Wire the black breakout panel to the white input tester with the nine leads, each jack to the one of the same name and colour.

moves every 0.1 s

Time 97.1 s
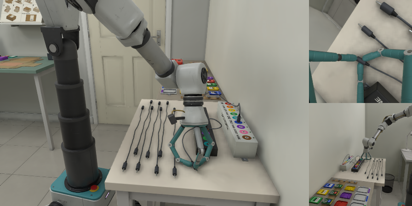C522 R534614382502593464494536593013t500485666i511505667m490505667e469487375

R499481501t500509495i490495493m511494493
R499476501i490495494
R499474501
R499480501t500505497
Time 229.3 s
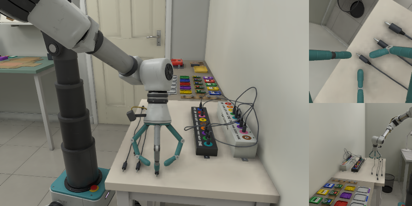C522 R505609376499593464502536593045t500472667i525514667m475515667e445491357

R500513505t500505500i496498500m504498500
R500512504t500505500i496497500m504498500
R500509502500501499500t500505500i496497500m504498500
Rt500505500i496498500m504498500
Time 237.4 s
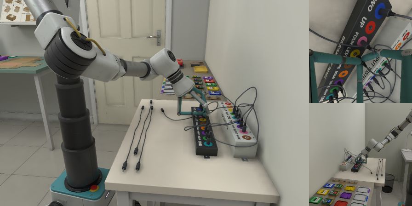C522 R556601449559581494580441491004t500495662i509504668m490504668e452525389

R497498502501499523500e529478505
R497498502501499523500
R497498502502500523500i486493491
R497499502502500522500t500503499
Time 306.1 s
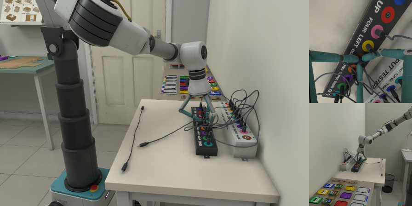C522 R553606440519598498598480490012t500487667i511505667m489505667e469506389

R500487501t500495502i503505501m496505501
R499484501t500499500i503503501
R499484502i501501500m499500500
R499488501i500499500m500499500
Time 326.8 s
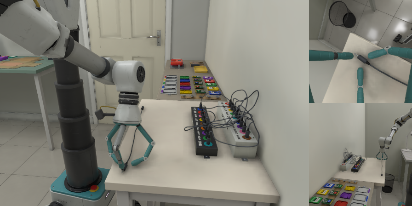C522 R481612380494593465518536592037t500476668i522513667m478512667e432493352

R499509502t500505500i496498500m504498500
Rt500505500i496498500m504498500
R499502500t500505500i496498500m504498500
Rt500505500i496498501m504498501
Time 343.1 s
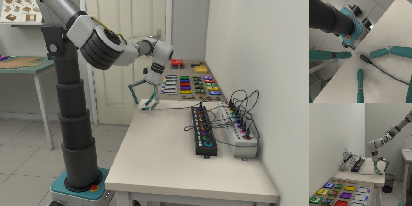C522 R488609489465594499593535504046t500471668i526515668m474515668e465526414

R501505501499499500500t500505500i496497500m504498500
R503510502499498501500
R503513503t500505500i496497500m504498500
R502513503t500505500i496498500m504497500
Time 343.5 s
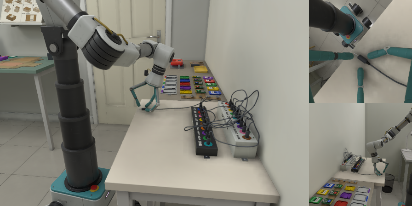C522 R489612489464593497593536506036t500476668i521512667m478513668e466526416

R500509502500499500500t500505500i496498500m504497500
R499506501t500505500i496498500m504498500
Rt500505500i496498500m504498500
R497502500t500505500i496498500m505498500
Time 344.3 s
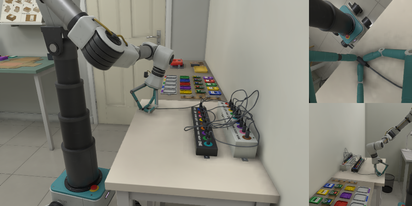C522 R488614490464593497593536506015t500484668i512506667m488506667e465527416

Ri496498501m504498501
R498501500t500501500i500501500m501500500
R498498500t500505498i496499498m504498498
R498494500t500508495i492496495m508496495
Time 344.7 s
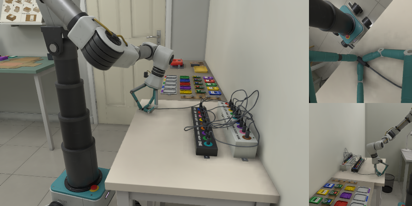C522 R488614489464593497593536506012t500486667i511506667m490505667e465527416

R499488501t500509494i489494493m511494493e504495495
R500482501t500507496e506493494
R500477501i490495494
R499475501i490496495m510496495
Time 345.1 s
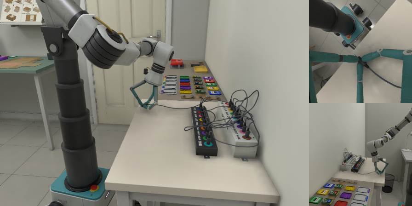C522 R488609489464593497593536506009t500488665i510504666m491504666e466526415

R499480501
hold
hold
hold
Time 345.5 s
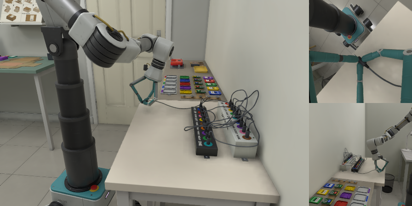C522 R488605489464593497593536506009t500488665i510504666m491504666e467524414

hold
hold
hold
R500499501
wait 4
R499488501500500498500
R500475501500501496500
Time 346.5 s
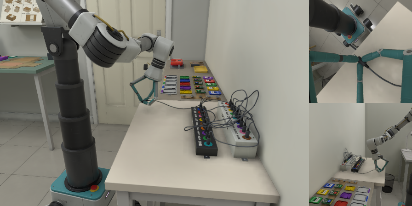C522 R488604489465594497593535506009t500488665i510504666m491504666e467524414

R502459501500501492500
R507449500500502489500
R516442499500502487500e516472480
R527441497500502486500e523462480
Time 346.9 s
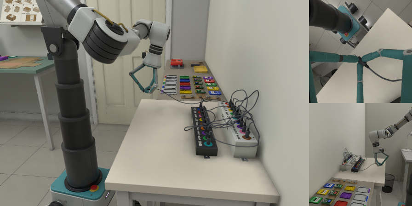C522 R492589489476597498597524504009t500488665i510504666m491504666e469521409

R539447494500502485500e524460483
R548456493500502485500e520466488
R556467492500503485500e515473492
R562476491500503485500
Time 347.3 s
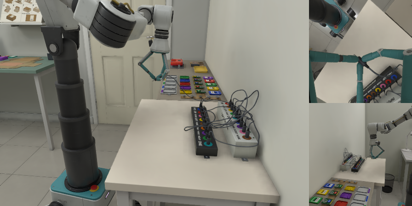C522 R508576487492600499600508502009t500488665i510504666m491504666e476509405

R565484490500503484500
R567489490500502484500
R567492490500502484500
R568493489499502484500
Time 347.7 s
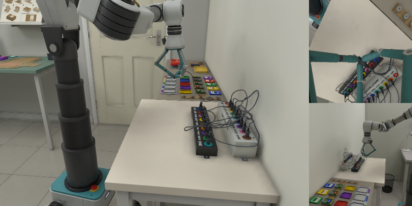C522 R530572483508600499600492499009t500488665i510504666m491504666e479505405

R568493489499502484500
R567494489499502484500
R567493490499502483500
R567494489499502483500
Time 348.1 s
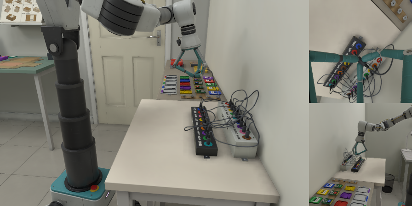C522 R552571480524597498597476497009t500488665i510504666m491504666e481502407

R567495489499502483500
R567498489499502484500
R567504490499502484500
R565512490499502484500
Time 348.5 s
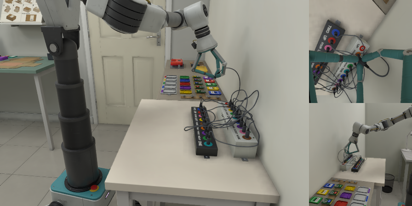C522 R574570476539592496592461495009t500488665i510504666m491504666e483501411

R557525491498502484500e501509522
R547537492498502484500t500506496m510497495e497516522
R532544495499501486500e494521520
R520546498499501488500e491524519
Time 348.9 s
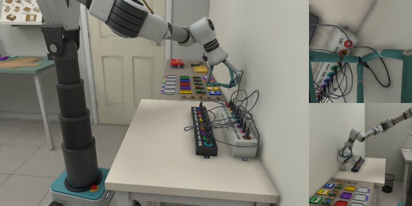C522 R590581473552585493585447494009t500489664i510505666m491504666e483504418

R509540499e491521515
R503533501e493516513
R500521501500500497500
hold
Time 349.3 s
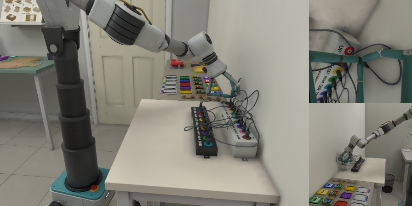C522 R592591473557582493582443494009t500489664i510505666m491504666e481510422

Rt500506498i489495495m511495495
hold
hold
hold
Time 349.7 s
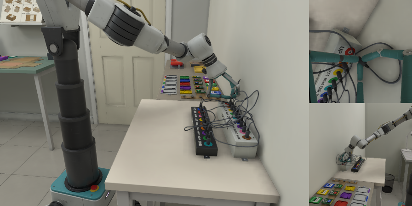C522 R592591473557582493581442494009t500489665i510505666m491504666e480511422

Rt500507496i488494494m511495494
hold
hold
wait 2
R497500500501501502500
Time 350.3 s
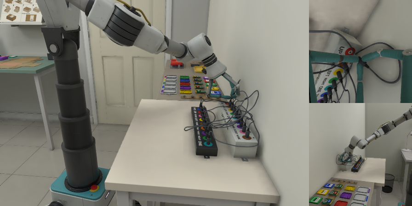C522 R592591473557582493581442494008t500489665i510504666m491504666e480511422

R495502500501501503500
R495504500
R496505500
R497505500
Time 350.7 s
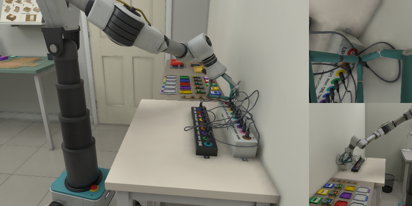C522 R590593472555583493583444493008t500489665i510504666m491504666e480511422

R499503501
R501502503
R502500505
R503500507
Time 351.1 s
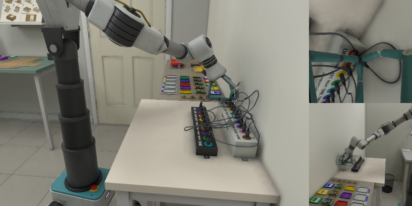C522 R591594473555583493583445493008t500489665i510504666m491504666e480511423

R504499508
R505499508
R505499508
R504499507
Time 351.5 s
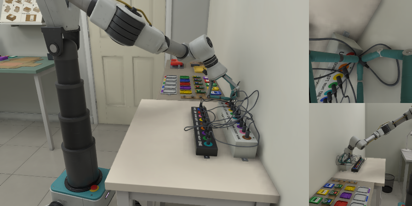C522 R592594475555583493583445493008t500489665i510504666m491504666e481511427

R503498507
R502497505
R500496502
R497493497
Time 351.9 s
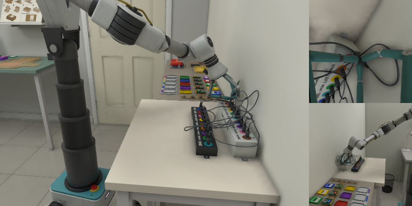C522 R593594476555583493583445493008t500489665i509504666m490504666e481511429

R494491493
R494492490
R495493490
hold
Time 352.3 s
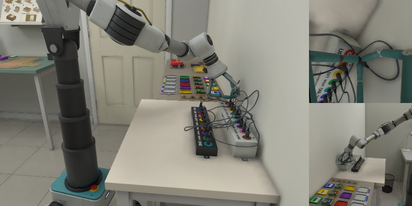C522 R592592473555583493583444493008t500489665i509504666m491504666e481510424

hold
hold
hold
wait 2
R499502500501500501500
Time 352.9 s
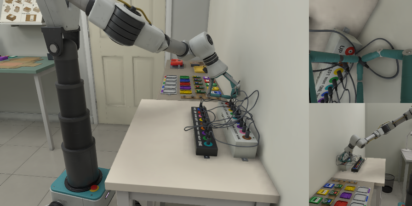C522 R592591472555583493583445493008t500489665i510504666m491504666e481510423

R498504500
R497506500
R496506501
R496506501
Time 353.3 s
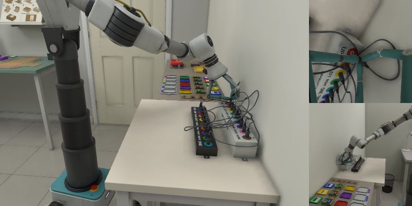C522 R591593472554584494583445492008t500489665i510504666m491504666e480511423

R496505502
R497504501
R497503501
hold
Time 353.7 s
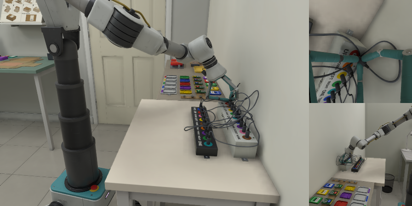C522 R590595472554584494583445492008t500489665i509504666m491504666e480512423

R498501501500501500500
R499500501
Re502497502
hold
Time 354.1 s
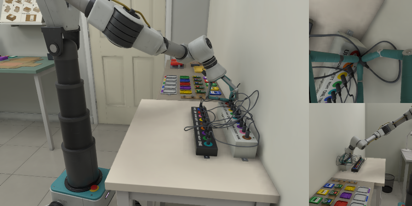C522 R590595472554584494583446492008t500489665i509504666m491504666e480512423

hold
hold
R498501501
R498502501
R496501501
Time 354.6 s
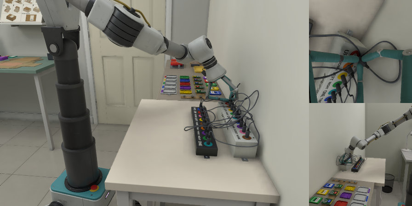C522 R590595472554584494583445491008t500489665i509505666m491504666e480511423

R494501501500500501500
R492500501501500506500
R492499501501500511500
R494498501502500516500
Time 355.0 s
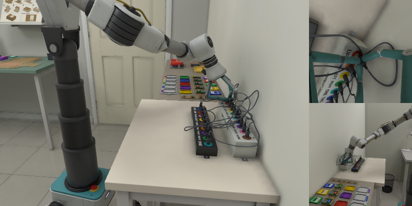C522 R588595472549587495587451491006t500493663i510505667m490504666e480511423

R496499502502500519500m513495494
R497498502502500520500
R497498502502500519500
R495501502502500514500t500503499i487494493
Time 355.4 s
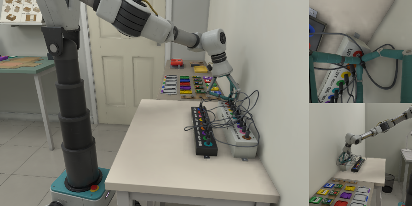C522 R587595472531595497595469490005t500493663i510504667m490503667e485505432

R495503503m513495493
R494507502
R495509502500500502500
R496510501t500504498
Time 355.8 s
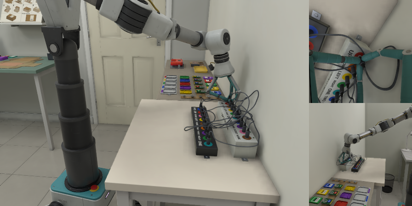C522 R586597473526596498596474490006t500494663i510504667m490504667e486503437

R496511501
hold
hold
hold
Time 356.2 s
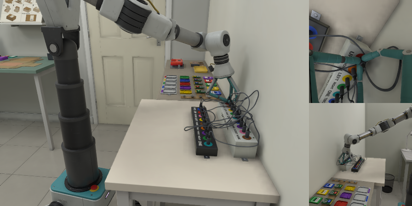C522 R586598473526596497596474490006t500494663i510504667m490504667e486503439

hold
R496504501t500503499i487494494m513494494
R496502501t500496507i493498502m506498502
R496501501t500484516i508507514m491507514
R497501501t500476519i516511515m484511515
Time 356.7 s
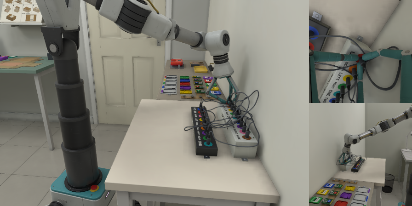C522 R585597473526597497596474490015t500488672i513507676m487507676e486503438

R498501500t500474516i524515517m476515517
R497503500t500470515i521512511m478513511
R496504500t500468513i515509507m483510507
R496505500t500467512i510507504m489507504
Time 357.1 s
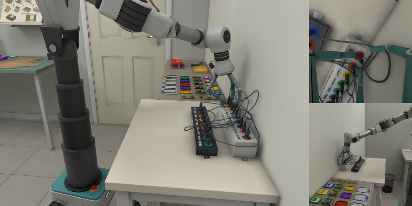C522 R586594473526597498596474490055t500480682i535520689m464520689e486502438

R496499500t500467510i507505502
R496491501t500467508i504504501m496503501e501497486
R496478501t500468505i502503499m498502499e503492478
R496463501t500475503m503499498
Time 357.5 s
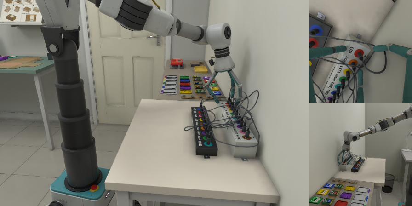C522 R585591473525597498596475490083t500447690i538522690m459524690e487501435

R493446500500498500500t500493500i499501499m507496497
R488431498500496502500t500513499i496497499m507496498
R476430494500493505500t500517498i495496498
R465434491500490507500t500513499i496497499e501476454
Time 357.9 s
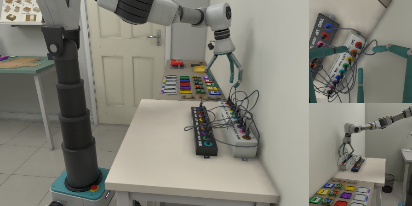C522 R581572472523597499597477494067t500459688i534520688m466520688e488495423

R453444487500489509500e496480450
R443453484500488509500t500502500e492485448
R435466482499487510500e487491449
R431475481499487510500
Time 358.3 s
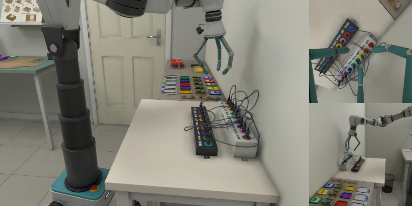C522 R564558467515599501599485506064t500462688i533519688m467519688e486491406

R429483481498487511500
R429487481498488511500
R434489483498488510500
R440491485498490509500
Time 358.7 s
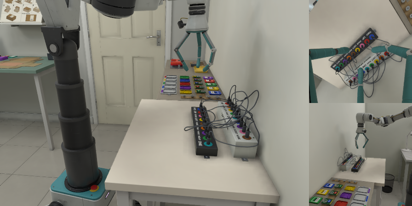C522 R542554461505600500598495519064t500462688i533519688m467519688e480491393

R451493488499492507500
R461494491
R474496494
hold
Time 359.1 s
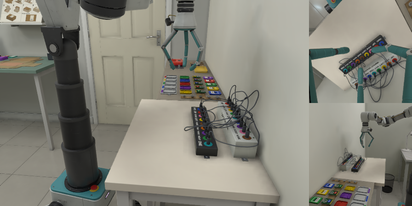C522 R530552457501600500597499525064t500462688i533519688m467519688e475491386

hold
hold
hold
hold
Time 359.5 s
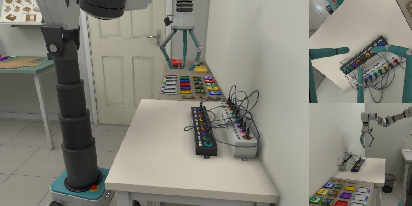C522 R530552457500600500597500525064t500462688i533519688m467519688e475491385

hold
hold
hold
hold
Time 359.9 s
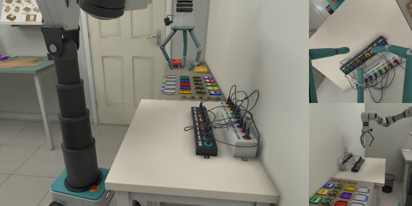C522 R530552457500600500597500525064t500462688i533519688m467519688e475491385

done
